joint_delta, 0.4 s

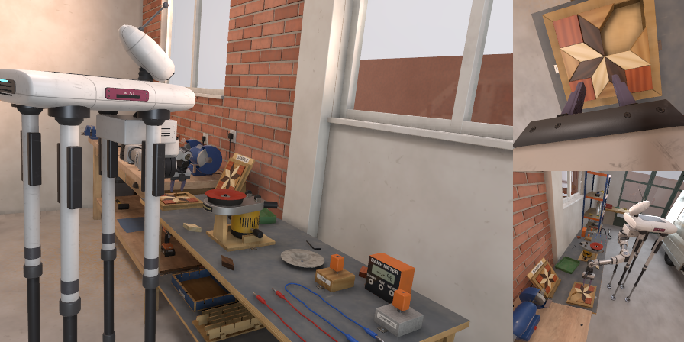R joints -82 89 96 75 109 76 -72, 696 502 101, 10 33 -94, 97 -26 1, 49. Torso joints 682. Base. Camera -590 -1229 646, 73 65 -19, 68 -73 9

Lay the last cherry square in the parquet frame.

R499501500502500500498500 B491469500
